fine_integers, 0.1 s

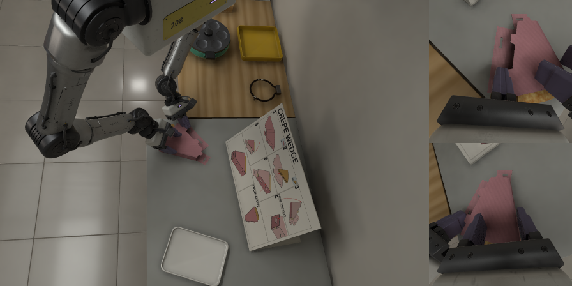R 113 -68 45, 61 47 -64, 55 -83 -8, 60. L 77 26 23, 73 -3 -68, -2 -100 3, 0. Base. Camera 502 -463 1190, -23 40 -89, 69 71 14
11254,-6780,4456,-24961,-6940,-11265,6000,7688,2579,2332,28484,-113,12411,0,0,0,0

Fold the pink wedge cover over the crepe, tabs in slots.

11152,-6786,4252,-24981,-6961,-11232,5966,7635,2613,2035,28504,-135,12344,4,1,1,-2
